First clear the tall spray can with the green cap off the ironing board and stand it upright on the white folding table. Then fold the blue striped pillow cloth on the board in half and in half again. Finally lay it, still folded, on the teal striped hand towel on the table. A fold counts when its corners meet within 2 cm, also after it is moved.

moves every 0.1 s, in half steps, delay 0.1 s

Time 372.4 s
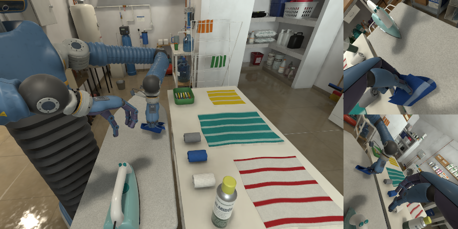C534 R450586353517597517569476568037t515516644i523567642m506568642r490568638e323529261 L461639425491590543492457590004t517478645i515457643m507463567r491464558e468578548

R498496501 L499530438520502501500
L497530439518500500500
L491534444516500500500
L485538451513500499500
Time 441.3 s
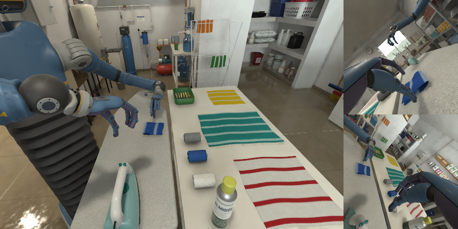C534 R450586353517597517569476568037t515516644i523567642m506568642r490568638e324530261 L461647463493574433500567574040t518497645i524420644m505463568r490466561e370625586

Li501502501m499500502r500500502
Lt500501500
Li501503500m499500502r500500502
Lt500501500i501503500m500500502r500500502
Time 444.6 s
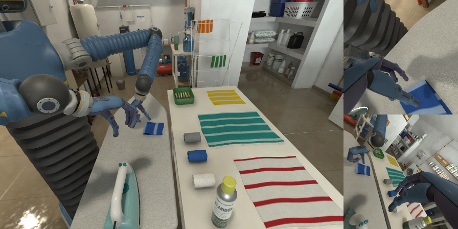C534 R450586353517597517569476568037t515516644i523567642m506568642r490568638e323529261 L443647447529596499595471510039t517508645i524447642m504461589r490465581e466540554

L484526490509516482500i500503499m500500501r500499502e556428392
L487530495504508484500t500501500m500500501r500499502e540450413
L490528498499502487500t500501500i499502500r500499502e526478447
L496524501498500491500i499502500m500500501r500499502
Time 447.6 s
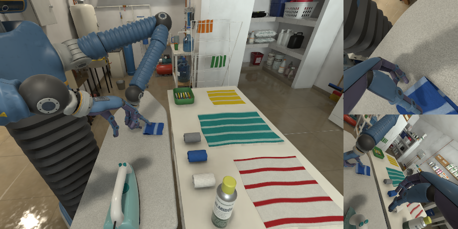C534 R450586353517597517569476568037t515516644i523567642m506568642r490568638e323529261 L442657445544590500590456500048t517522641i522454640m504463601r491477587e477525530

Lr500502497
Lm500501502r500502498
Lm500503500
Lm500503500
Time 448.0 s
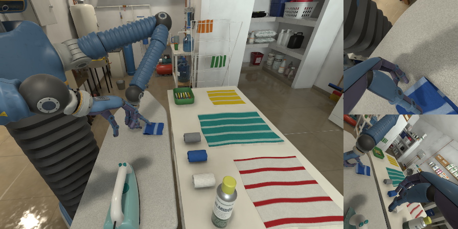C534 R450586353517597517569476568037t515516644i523567642m506568642r490568638e323529262 L442657445544590500590456500048t517522641i522454640m504465603r492479584e477525530

Lm500503500
Lm500503499
Lm500503499
Lm501503498
Lm501503498
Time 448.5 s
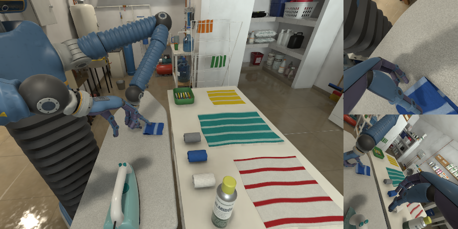C534 R450586353517597517569476568037t515516644i523567642m506568642r490568638e323529261 L442657445544590500590456500046t517522641i522454640m504469602r492479584e477525530

Lm501503498
Lm500503498
Lm500503497
hold
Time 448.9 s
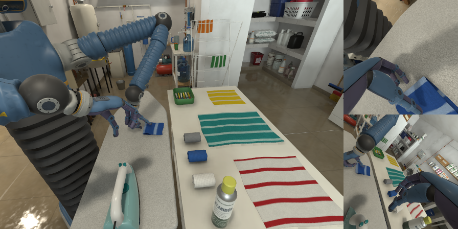C534 R450586353517597517569476568037t515516644i523567642m506568642r490568638e323529261 L442657445544590500590456500043t517522641i522454640m505473599r492479584e477525530

Lm500503497
Lm500502497
Lm500502498
L499498496
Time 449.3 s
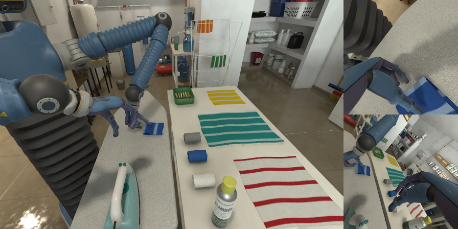C534 R450586353517597517569476568037t515516644i523567642m506568642r490568638e323529261 L442657445544590500590456500042t517522641i522454640m505476595r492479584e477525530

L505500489500500502500
L509500488499500504500
L512498495
L515496500
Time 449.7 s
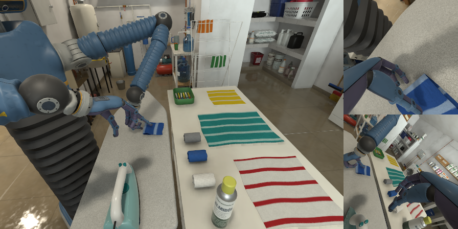C534 R450586353517597517569476568037t515516644i523567642m506568642r490568638e323529262 L443658443543590500590457500041t517522641i522454640m505477595r492479584e478525528

L514496501
L512496501
L513496499
L511496499
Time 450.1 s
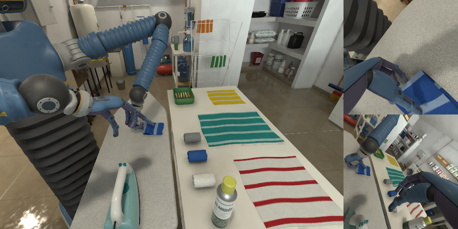C534 R450586353517597517569476568037t515516644i523567642m506568642r490568638e323529261 L447658443542591500591458500041t517522641i522454640m505477595r492479584e477524530

hold
hold
hold
hold
L502496500500500498500
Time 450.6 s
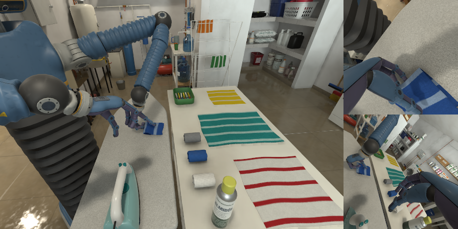C534 R450586353517597517569476568037t515516644i523567642m506568642r490568638e323529261 L448658443542591500591458500041t517522641i522454640m505477595r492479584e477524530

L508496500501500496500
L513498499501500494500
L513498499500500494500
L510496500499500496500
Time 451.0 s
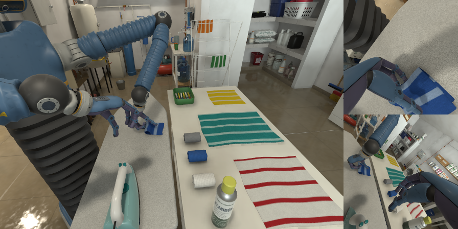C534 R450586353517597517569476568037t515516644i523567642m506568642r490568638e323529261 L451658443545589500589455500041t517522641i522454640m505477595r492479584e477524529

L508496500499500496500
L504496501
L500496500
hold
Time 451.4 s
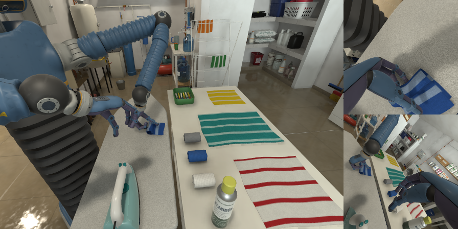C534 R450586353517597517569476568037t515516644i523567642m506568642r490568638e323529261 L453657443547588500588453500042t517522641i523454640m505477595r492479584e476524530

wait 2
Lt496498500
Lt494497500
Lt494497500
Lt494497499
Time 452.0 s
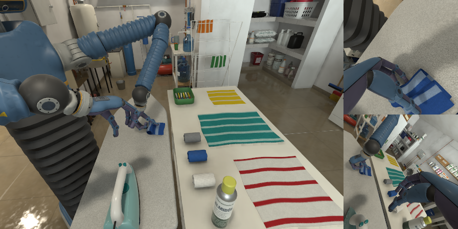C534 R450586353517597517569476568037t515516644i523567642m506568642r490568638e323529261 L453657443547588500588453500040t512520641i523454640m505477595r492479584e476524530

Lt496497499
hold
Lt500496500
Lt500496500
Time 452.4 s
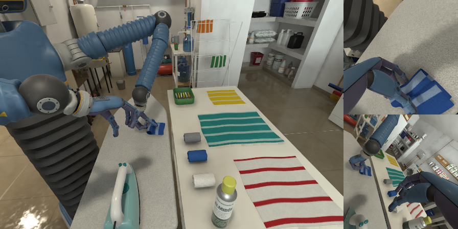C534 R450586353517597517569476568037t515516644i523567642m506568642r490568638e323529261 L453657443547588500588453500036t508517640i523454640m505477595r492479584e476524530

Lt500496500
Lt500495500
Lt501494501
Lt501492502
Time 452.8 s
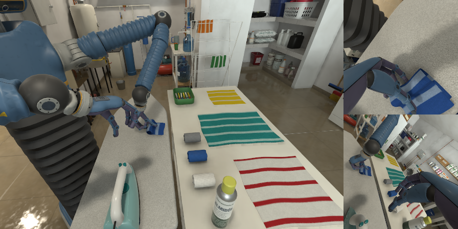C534 R450586353517597517569476568037t515516644i523567642m506568642r490568638e323529261 L453657443547588500588453500033t508513639i523454640m505476596r492479584e476524530

Lt500492502
L496496501501500496500t500492502
L496494501500500490500t500492502
L494490499500500485500t500492501
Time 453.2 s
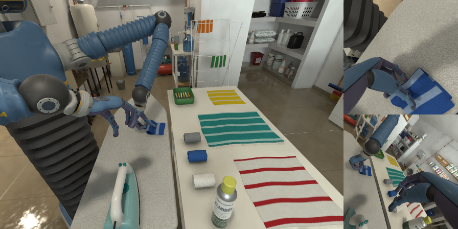C534 R450586353517597517569476568037t515516644i523567642m506568642r490568638e323529261 L453657443549587500587451500026t510505641i523454640m505476596r492479584e477523529

L494488499500500484500t500492501
L494490500500500485500t500492501
Lt499491501
Lt499491501
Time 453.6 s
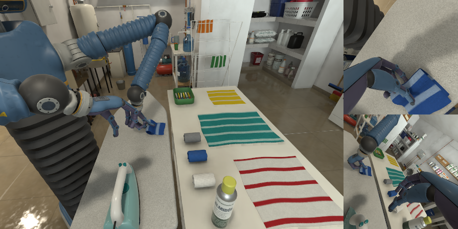C534 R450586353517597517569476568037t515516644i523567642m506568642r490568638e323529261 L453656443557582500582443500018t512498643i523454640m505476596r492479584e477523527

L498496500t499491501
Lt500491501
Lt500491500
Lt500492500
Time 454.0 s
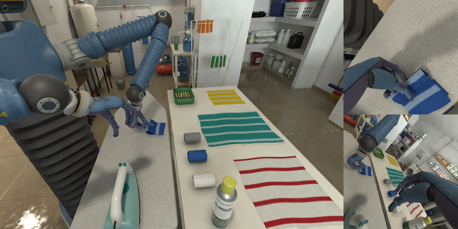C534 R450586353517597517569476568037t515516644i523567642m506568642r490568638e323529262 L453656443557582500582443500010t513490644i523454640m505476596r492479584e477523527

Lt500491500
Lt500491500
Lt500491500
Lt500491500
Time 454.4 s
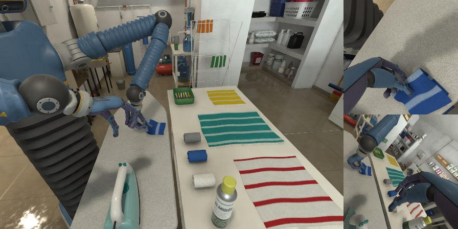C534 R450586353517597517569476568037t515516644i523567642m506568642r490568638e323529261 L453656443557582500582443500000t514480644i523452641m505476596r492479584e477523527

Lt500491500
hold
Lt500491499
hold
Lt506492500
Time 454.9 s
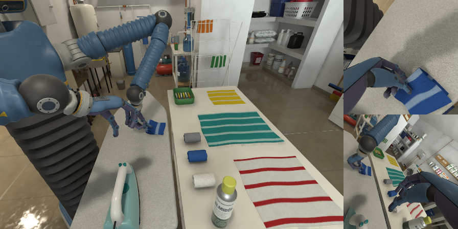C534 R450586353517597517569476568037t515516644i523567642m506568642r490568638e323529261 L453656443557582500582443500000t515475644i523450642m505476596r492479584e477523527

Lt506493500
hold
hold
hold
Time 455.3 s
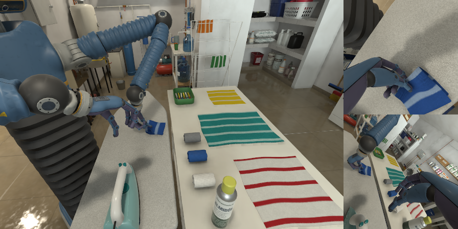C534 R450586353517597517569476568037t515516644i523567642m506568642r490568638e323529261 L453656443557582500582443500000t519473644i524449642m505477595r492479584e477523527

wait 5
L498492500
L500488500
L500486500
L498488501
L498492501
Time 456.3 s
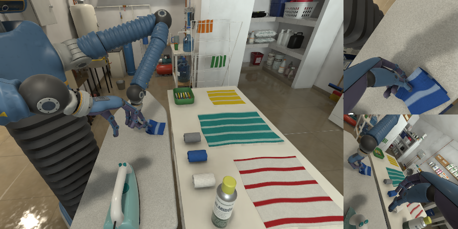C534 R450586353517597517569476568037t515516644i523567642m506568642r490568638e323529261 L453654443557582500582443500000t519473644i524449642m505477595r492479584e477522528

hold
L498496500
hold
hold
L502482500500500502500
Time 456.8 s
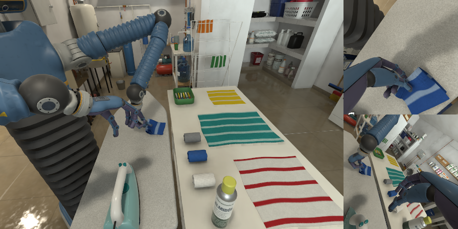C534 R450586353517597517569476568037t515516644i523567642m506568642r490568638e323529261 L453654443557582500582443500000t519473644i524449642m505477595r492479584e477522529

L506470500501500504500
L508464500500500506500
L510464500500500506500
L515462500501500504500
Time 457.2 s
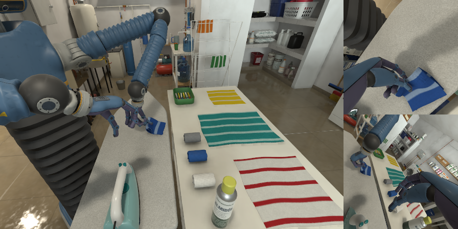C534 R450586353517597517569476568037t515516644i523567642m506568642r490568638e323529261 L455648443554584500584446500000t519473644i524449642m505477595r492479584e473518534

L517460498501500504500
L519458499e484496529
L519458499e485500527
L521458499500500502500e484496521
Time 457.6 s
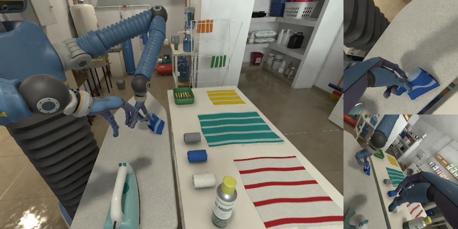C534 R450586353517597517569476568037t515516644i523567642m506568642r490568638e323529261 L459641443552586500586448500000t519473644i524449642m505477595r492479584e469517540

L523458499e485494519
L527458500
L529458499500498502500
L537444499
